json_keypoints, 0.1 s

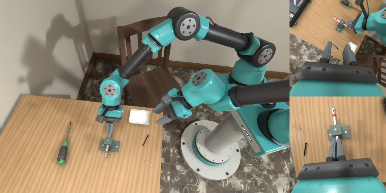R 815 -29 84, 23 58 -78, 93 -36 0, 2. L 633 46 264, 70 0 -71, 0 -100 0, 34. Camera 789 299 824, -19 -51 -84, -96 27 5
{"right": {"points": [787.4, -98.1, 177.9, 804.4, -24.9, 83.7, 824.7, -32.7, 83.7]}, "left": {"points": [548.8, 45.3, 349.2, 632.8, 18.9, 263.5, 632.7, 72.5, 263.6]}}

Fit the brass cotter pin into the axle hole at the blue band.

{"right": {"points": [787.0, -98.0, 177.7, 804.5, -25.1, 83.6, 823.6, -32.4, 83.6]}, "left": {"points": [548.8, 45.2, 349.2, 632.9, 18.7, 263.4, 632.7, 72.4, 263.5]}}
